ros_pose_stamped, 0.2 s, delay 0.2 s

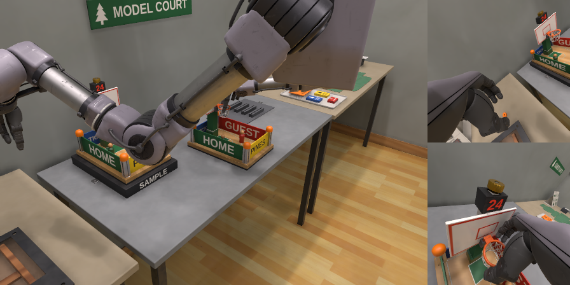R 356 -515 197, 24 6 -97, 27 -96 1, 64, tips 15 5 125, 24 84 125, 5 84 126, -12 41 58, -28 39 53. L 658 247 362, 0 0 -100, -91 42 0, 39, tips 15 -20 124, 23 -74 125, 5 -74 125, -11 -40 66, -27 -38 60. Base. Camera -24 754 753, 28 -83 -49, -95 -32 1
right_pose: {position: {x: 0.3558, y: -0.5153, z: 0.1967}, orientation: {x: -0.983, y: -0.135, z: -0.124, w: 0.011}}
right_gripper: {position: 0.0643}
right_thumb: {thumb_x: 0.0151, thumb_y: 0.0046, thumb_z: 0.1245}
right_index: {index_x: 0.0239, index_y: 0.0842, index_z: 0.1253}
right_middle: {middle_x: 0.0050, middle_y: 0.0836, middle_z: 0.1257}
right_ring: {ring_x: -0.0116, ring_y: 0.0414, ring_z: 0.0582}
right_little: {little_x: -0.0276, little_y: 0.0394, little_z: 0.0526}
left_pose: {position: {x: 0.6579, y: 0.2468, z: 0.3617}, orientation: {x: 0.537, y: -0.843, z: 0.002, w: 0.001}}
left_gripper: {position: 0.0391}
left_thumb: {thumb_x: 0.0149, thumb_y: -0.0200, thumb_z: 0.1240}
left_index: {index_x: 0.0229, index_y: -0.0741, index_z: 0.1252}
left_middle: {middle_x: 0.0050, middle_y: -0.0742, middle_z: 0.1254}
left_ring: {ring_x: -0.0113, ring_y: -0.0401, ring_z: 0.0658}
left_little: {little_x: -0.0271, little_y: -0.0377, little_z: 0.0595}
base: {forward: 0.0000, left: 0.0000, turn_left: 0.000}

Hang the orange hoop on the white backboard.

right_pose: {position: {x: 0.3479, y: -0.4918, z: 0.2399}, orientation: {x: -0.975, y: -0.190, z: -0.119, w: 0.011}}
right_gripper: {position: 0.0669}
right_thumb: {thumb_x: 0.0151, thumb_y: 0.0053, thumb_z: 0.1245}
right_index: {index_x: 0.0242, index_y: 0.0873, index_z: 0.1251}
right_middle: {middle_x: 0.0050, middle_y: 0.0878, middle_z: 0.1256}
right_ring: {ring_x: -0.0115, ring_y: 0.0401, ring_z: 0.0654}
right_little: {little_x: -0.0270, little_y: 0.0378, little_z: 0.0581}
left_pose: {position: {x: 0.6579, y: 0.2466, z: 0.3617}, orientation: {x: 0.537, y: -0.843, z: 0.003, w: 0.001}}
left_gripper: {position: 0.0392}
left_thumb: {thumb_x: 0.0149, thumb_y: -0.0198, thumb_z: 0.1240}
left_index: {index_x: 0.0227, index_y: -0.0741, index_z: 0.1252}
left_middle: {middle_x: 0.0050, middle_y: -0.0738, middle_z: 0.1247}
left_ring: {ring_x: -0.0113, ring_y: -0.0402, ring_z: 0.0655}
left_little: {little_x: -0.0271, little_y: -0.0374, little_z: 0.0594}
base: {forward: 0.0000, left: -0.0001, turn_left: 0.000}
